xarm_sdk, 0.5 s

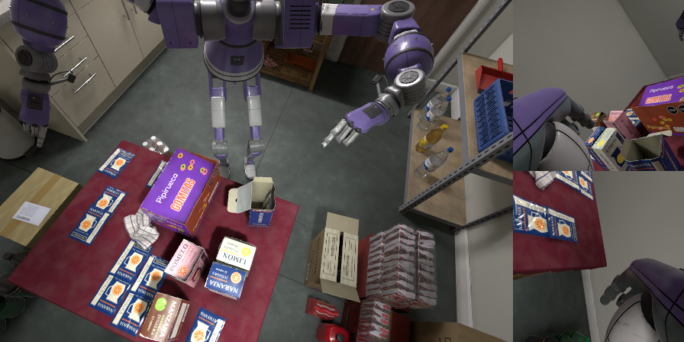R 346 -651 196, 0 -52 -85, 99 13 -8, 58, tips 15 -3 124, 15 97 125, 6 43 74, -10 40 66. L 542 238 320, 18 -38 -91, -38 82 -42, 72, tips 15 12 123, 15 -105 124, 7 -44 74, -10 -40 66. Base. Camera 930 -70 877, -49 11 -87, 12 99 7
right.set_servo_cartesian([346.1, -650.6, 195.7, -174.7, 30.9, 100.0])
right.set_gripper_position(516)
right.move_thumb(15.1, -3.2, 124.3)
right.move_index(15.3, 96.8, 125.3)
right.move_middle(6.1, 43.5, 74.1)
right.move_ring(-9.9, 40.3, 66.2)
left.set_servo_cartesian([541.7, 237.8, 320.4, -154.9, 0.0, -154.9])
left.set_gripper_position(637)
left.move_thumb(15.1, 12.3, 123.0)
left.move_index(15.1, -105.5, 123.7)
left.move_middle(6.6, -43.9, 74.1)
left.move_ring(-9.9, -40.1, 66.4)
base.move(0.0, 0.0, 0.0)

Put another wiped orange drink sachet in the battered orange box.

right.set_servo_cartesian([294.8, -593.1, 108.5, -173.4, 28.5, 129.6])
right.set_gripper_position(517)
right.move_thumb(15.2, -3.4, 124.3)
right.move_middle(6.0, 43.5, 74.2)
right.move_ring(-10.0, 40.3, 66.3)
left.set_servo_cartesian([541.8, 237.8, 320.4, -155.0, 0.1, -154.9])
left.set_gripper_position(634)
left.move_thumb(15.0, 12.0, 123.1)
left.move_index(15.5, -105.7, 124.2)
left.move_middle(6.6, -43.9, 74.0)
left.move_ring(-10.1, -40.2, 66.2)
base.move(0.0, 0.2, 0.0)
